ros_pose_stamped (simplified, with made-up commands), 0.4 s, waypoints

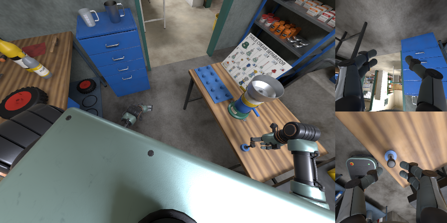R 411 -407 136, 1 -3 -100, 9 -100 3, 37, tips 0 -27 145, 12 27 147, -12 26 147. L 448 346 16, 58 16 -80, -26 97 0, 63, tips 0 41 146, 12 -39 147, -12 -39 147. Base. Camera 110 23 784, 42 17 -89, 37 -93 0
right_pose: {position: {x: 0.4110, y: -0.4072, z: 0.1360}, orientation: {x: 0.999, y: 0.045, z: 0.002, w: 0.016}}
right_gripper: {position: 0.0371}
right_thumb: {thumb_x: 0.0000, thumb_y: -0.0275, thumb_z: 0.1452}
right_index: {index_x: 0.0115, index_y: 0.0269, index_z: 0.1466}
right_middle: {middle_x: -0.0115, middle_y: 0.0265, middle_z: 0.1467}
left_pose: {position: {x: 0.4479, y: 0.3457, z: 0.0163}, orientation: {x: -0.123, y: 0.940, z: 0.041, w: 0.316}}
left_gripper: {position: 0.0629}
left_thumb: {thumb_x: 0.0000, thumb_y: 0.0407, thumb_z: 0.1458}
left_index: {index_x: 0.0115, index_y: -0.0392, index_z: 0.1467}
left_middle: {middle_x: -0.0115, middle_y: -0.0394, middle_z: 0.1468}
base: {forward: 0.0000, left: 0.0000, turn_left: 0.000}

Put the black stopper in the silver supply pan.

right_pose: {position: {x: 0.4109, y: -0.4074, z: 0.1260}, orientation: {x: 0.999, y: 0.045, z: 0.002, w: 0.015}}
right_gripper: {position: 0.0374}
right_thumb: {thumb_x: 0.0000, thumb_y: -0.0277, thumb_z: 0.1453}
right_index: {index_x: 0.0115, index_y: 0.0271, index_z: 0.1469}
right_middle: {middle_x: -0.0115, middle_y: 0.0268, middle_z: 0.1468}
left_pose: {position: {x: 0.4482, y: 0.3456, z: 0.0162}, orientation: {x: -0.123, y: 0.940, z: 0.041, w: 0.315}}
left_gripper: {position: 0.0633}
left_thumb: {thumb_x: 0.0000, thumb_y: 0.0409, thumb_z: 0.1458}
left_index: {index_x: 0.0115, index_y: -0.0396, index_z: 0.1467}
left_middle: {middle_x: -0.0115, middle_y: -0.0397, middle_z: 0.1469}
base: {forward: 0.0001, left: -0.0001, turn_left: 0.000}
